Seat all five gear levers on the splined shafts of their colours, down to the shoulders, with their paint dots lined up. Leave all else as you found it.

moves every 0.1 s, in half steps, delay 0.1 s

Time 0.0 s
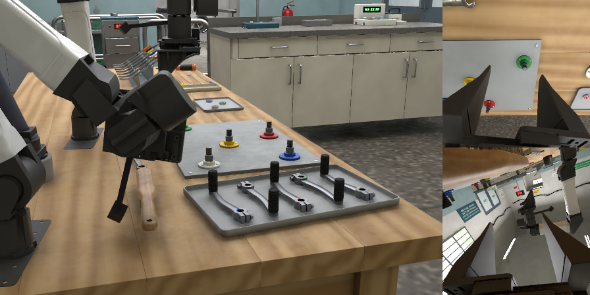C517 R469562462507515599401486509075 L463551568499600500493500600075

hold
R500482500 L504502483501500497500
R500456500 L512508458499502494500
R508430492497504497500 L523514427500504491500
R519422479492512497500 L531518406501504487465
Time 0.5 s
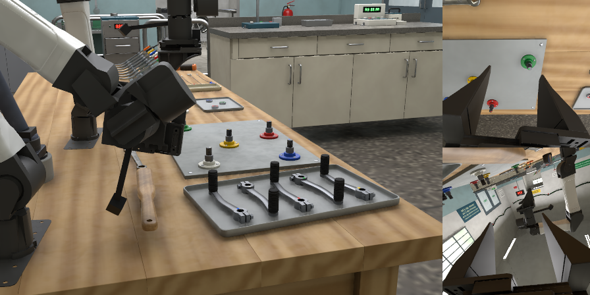C517 R469555462508516598401487510075 L466552562502600500494500600075

R526436460488524497500 L535522389502504484500
R534464444482532499500 L538522381501504482500
R538488436480536500500 L536520382502504484500
R543498433478538501500 L538518381501504482500
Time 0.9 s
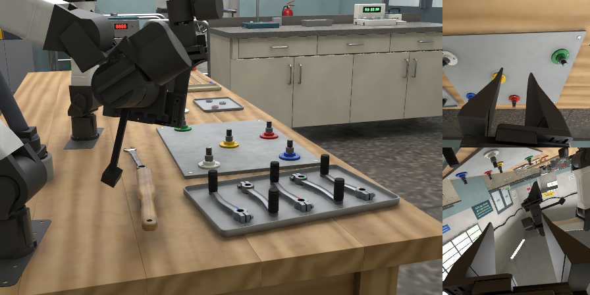C517 R475548453525525594405489528075 L473556541513599501496500600040

R544502431478540501500 L539518379498506481500
R544504431479540502500 L539518379498506481500
R546506430478540505500 L539518379499506483500
R546510430479540507500 L539520379501504482500
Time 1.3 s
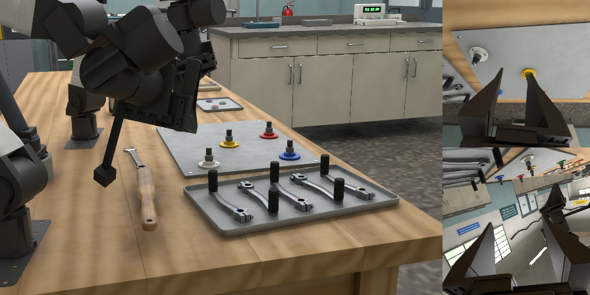C517 R483549440546538580415493553075 L480559518524597499500501600040

R545510428480540509500 L537520379501504482500
R543512427480540509500 L537520379498506481500
R541510430481538511500 L537520379498506481500
R542510432482538510500 L536522377499506483500
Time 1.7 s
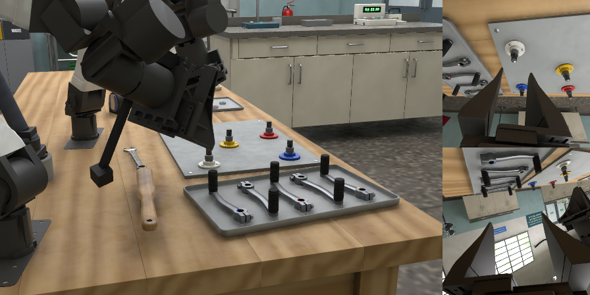C517 R491551427561550561431496573075 L487562496536593498503501600040

R539508435485536511500 L536522377499504483500
R534506442487532510500 L536522382499504483500
R526504454488524507500 L533522394500504485500
R520502465492518506500 L527520407501504487500
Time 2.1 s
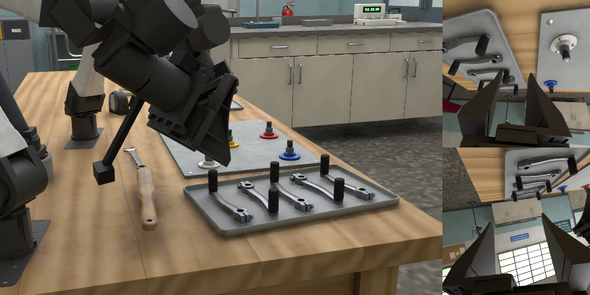C517 R497553417568559543447500585075 L495566475546589496506501600040

R512500477495512504500 L520520430500504491500
L512520451499502494500
R504498494 L506516473
L502512488
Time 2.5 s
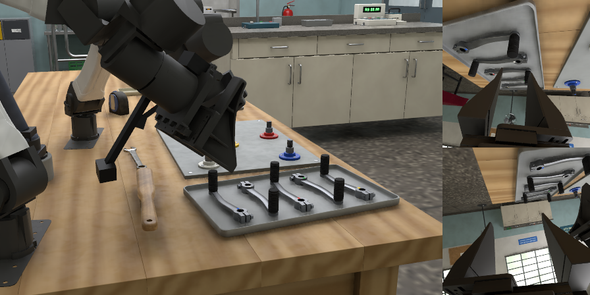C517 R498553414569561538451500587075 L498569465550586495507502600040

L500506496502500499500
hold
hold
L497508497500500500500
L491514493497502499500
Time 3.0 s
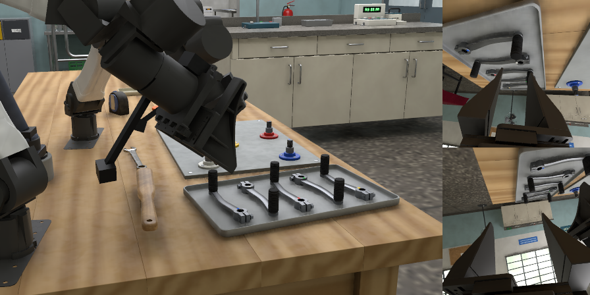C517 R498553414569561538451500587075 L498569464551586495507502600040

L486524493
L483526496496502502500
L487520495496502500500
L491516495
